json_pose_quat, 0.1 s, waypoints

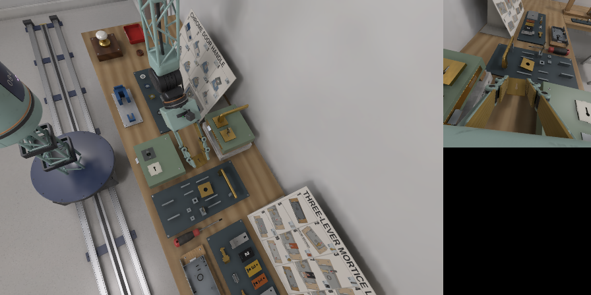R 635 -497 63, 7 -68 -73, -99 -10 -1, 51. Base. Camera 471 -761 891, 30 29 -91, 87 -46 14
{"arm": {"position": [0.635, -0.497, 0.063], "rotation": [0.244, 0.689, -0.625, 0.274], "gripper": 0.051}, "base": [0.000, 0.000, 0.000]}

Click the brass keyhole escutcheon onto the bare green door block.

{"arm": {"position": [0.596, -0.490, 0.108], "rotation": [0.245, 0.691, -0.624, 0.273], "gripper": 0.041}, "base": [0.000, -0.001, 0.000]}
